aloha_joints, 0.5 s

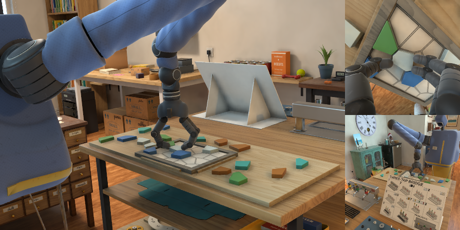R joints 119 27 -125 130 -59 6 -122, 570 -108 875, 1 -2 -100, 62 -78 2, 44, tips 0 -33 159, 15 33 160, -15 33 160. Torso joints 616. Camera -273 -1321 1341, 55 80 -23, 81 -58 -6
[2.082, 0.475, -2.187, 2.272, -1.036, 0.113, -2.126, 0.29, 0.000, -0.033, 0.159, 0.015, 0.033, 0.160, -0.015, 0.033, 0.160, 0.616]

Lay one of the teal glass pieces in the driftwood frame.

[2.102, 0.478, -2.171, 2.275, -1.046, 0.141, -2.120, 0.32, 0.000, -0.037, 0.161, 0.015, 0.036, 0.162, -0.015, 0.036, 0.162, 0.616]
